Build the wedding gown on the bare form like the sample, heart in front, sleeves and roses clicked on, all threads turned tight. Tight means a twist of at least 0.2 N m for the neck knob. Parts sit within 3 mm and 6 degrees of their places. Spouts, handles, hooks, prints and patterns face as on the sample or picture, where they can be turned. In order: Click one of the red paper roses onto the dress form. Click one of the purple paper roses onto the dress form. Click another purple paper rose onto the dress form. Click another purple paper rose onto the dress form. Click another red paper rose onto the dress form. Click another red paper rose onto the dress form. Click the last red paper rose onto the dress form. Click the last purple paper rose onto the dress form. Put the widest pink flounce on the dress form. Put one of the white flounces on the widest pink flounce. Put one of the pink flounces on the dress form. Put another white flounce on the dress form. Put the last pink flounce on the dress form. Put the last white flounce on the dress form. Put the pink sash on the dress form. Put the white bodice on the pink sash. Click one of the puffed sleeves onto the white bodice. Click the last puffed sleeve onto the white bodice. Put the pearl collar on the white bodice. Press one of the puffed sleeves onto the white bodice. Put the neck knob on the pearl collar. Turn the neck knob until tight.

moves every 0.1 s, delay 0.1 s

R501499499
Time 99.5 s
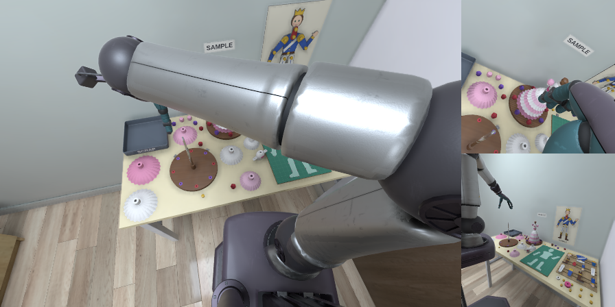C559 R464596334500600500503500600096t515488623i521606624m504606625r487607622l472604602e540528260

Rm500498500
Ri498500500m500481499r500489501l500498501
Ri496500500m500456485r500458494l502476507
Ri495500500m502445462r502437467l506446496
Rm502459456r503450447l507439468
Ri498500500m502483469r502477457l505462455
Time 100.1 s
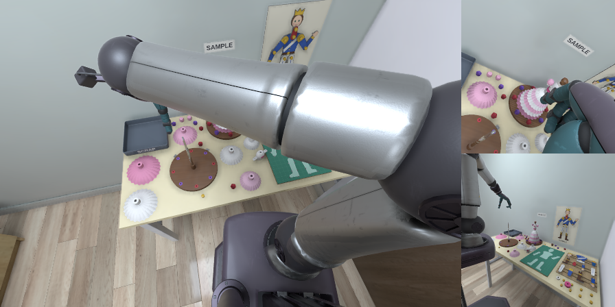C559 R464596334500600500503500600076t515488623i517605624m505552599r488550602l476562605e540528260

Rl501489465
Rm500499494l500500486
Rm500500496r500500498l500501494
Rm500500497r500500498
Rr500500498
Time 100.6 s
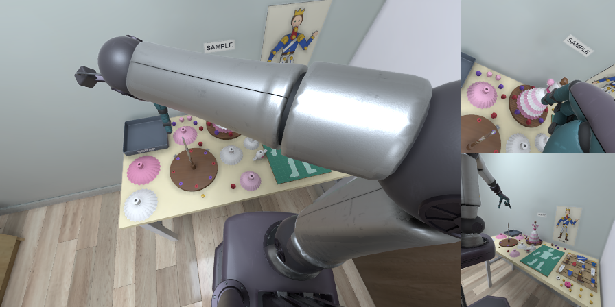C559 R464596334500600500503500600072t515488623i515605624m506544575r490539570l478539561e540528260

Rr500500498e500504499
Re500507499
Rr500500498e501510498
Rr500501499e501512498
Rr500501499e501514498
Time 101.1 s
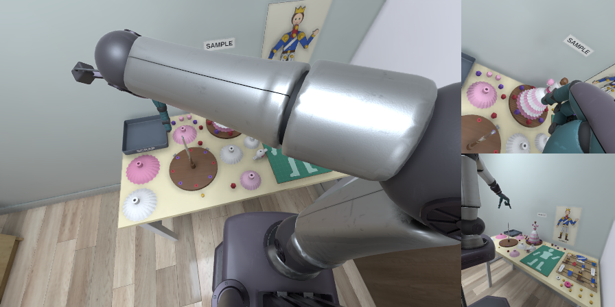C559 R464593334500600500503500600072t515488623i515605624m506544575r490539567l478539560e540528260

R501498500e501516498
Re501517498
Re500519498
Re500521498
Re500523499
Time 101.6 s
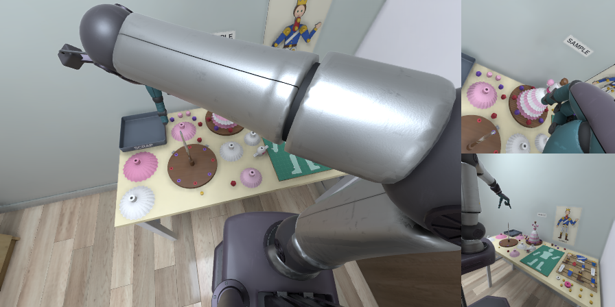C559 R464586334500600500504500600072t515488623i515605624m506544575r490540566l478539560e541527259

Re500525500
Re500526501
Re500527501
Re500527502
Re499527503
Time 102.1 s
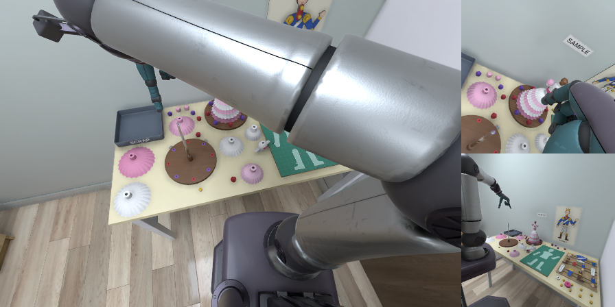C559 R464575334500600500503500600072t515488623i515605624m506544575r490540566l478539560e541527259

Re499527504
Re499527505
Re499527506
Re498527507
Re498527508
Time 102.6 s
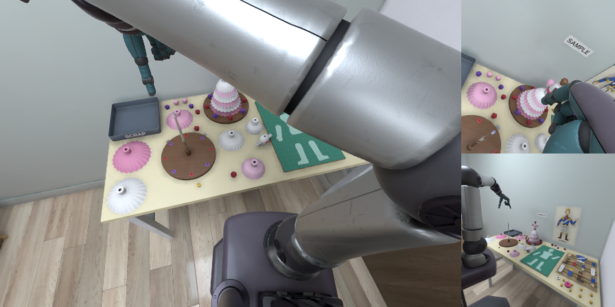C559 R464564334500600500503500600072t515488623i515605624m506544575r490540566l478539560e540527260

Re498527509
Re497527510
Re497527510
Re496527511
R501500499e495527512
